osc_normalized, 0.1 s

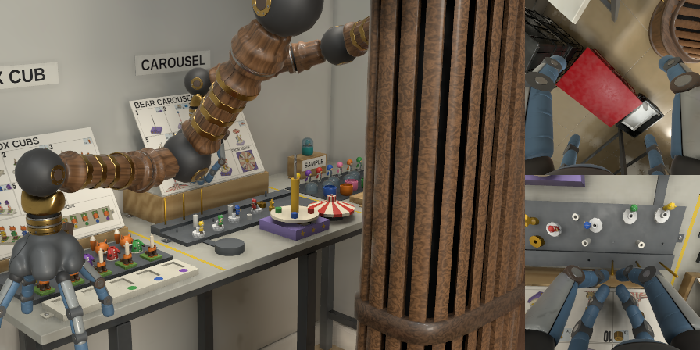R 800 -75 938, 0 0 -100, 63 78 -1, 22, tips 0 -21 178, 21 0 179, 0 21 179, -20 0 179. L 249 653 900, 0 0 -100, 0 -100 0, 195, tips 0 110 179, 110 0 179, 0 -110 179, -110 0 179. Base. Camera -886 1140 1487, 73 -63 -25, -65 -76 0

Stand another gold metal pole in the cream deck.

[0.001, 0.000, -0.044, 0.008, -0.006, -0.015, 0.76, 0.000, 0.000, 0.000, 0.000, 0.000, 0.000, 0.000, 0.000, 0.000, 0.000, 0.000, 0.000, 0.000, 0.000, 0.000, 0.000, 0.000, 0.000, -1.00, 0.000, 0.000, 0.000, 0.000, 0.000, 0.000, 0.000, 0.000, 0.000, 0.000, 0.000, 0.000, 0.000, 0.000, 0.000]
